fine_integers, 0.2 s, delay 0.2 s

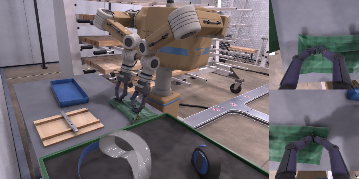R 324 -45 42, 25 -4 -97, -16 -99 0, 5, tips 0 -14 146, 0 8 145. L 348 114 40, 26 -4 -97, -16 -99 0, 0, tips 0 18 146, 0 1 144. Base. Camera 904 653 459, -66 -66 -37, -72 69 5
32398,-4458,4165,30839,-2475,4029,479,0,-1377,14567,0,763,14520,34755,11359,3996,30827,-2436,4061,13,0,1807,14562,0,134,14407,0,0,0

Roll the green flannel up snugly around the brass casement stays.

32401,-4488,4135,30839,-2477,4013,1435,0,-1692,14622,0,1631,14678,34766,11392,4017,30837,-2432,4059,1639,0,1638,14657,0,-1783,14688,-1,-4,-6
